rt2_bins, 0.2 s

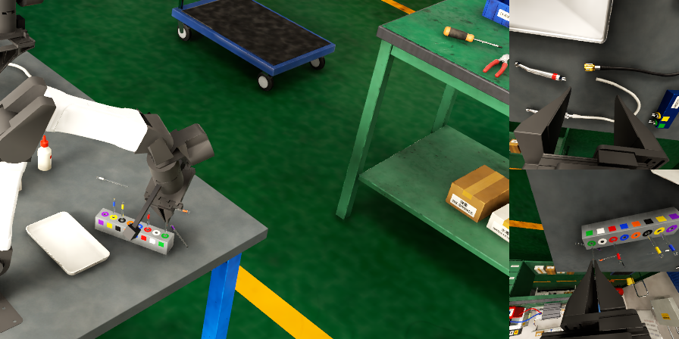R 428 -384 84, 44 23 -87, -47 88 0, 3. L 397 295 109, -4 -3 -100, 0 100 -3, 75. Camera -412 -1332 1148, 61 54 -58, 73 -67 14

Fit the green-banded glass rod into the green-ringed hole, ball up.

0 128 128 124 128 128 128 255 128 128 128 128 128 128 0
